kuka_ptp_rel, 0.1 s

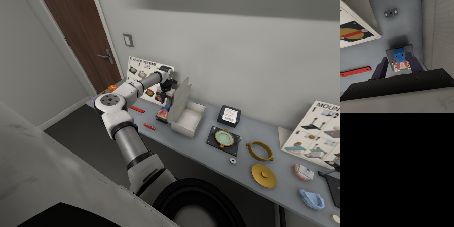R joints -71 98 99 78 80 84 -4, 745 330 101, -1 0 -100, -3 -100 0, 52. Torso joints 676. Base. Head 28 47. Camera 241 37 627, 60 32 -73, 46 -89 0

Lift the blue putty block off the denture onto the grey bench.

PTP_REL {A1 -0.12, A2 -0.58, A3 0.50, A4 0.51, A5 0.53, A6 -0.68, A7 -0.39}
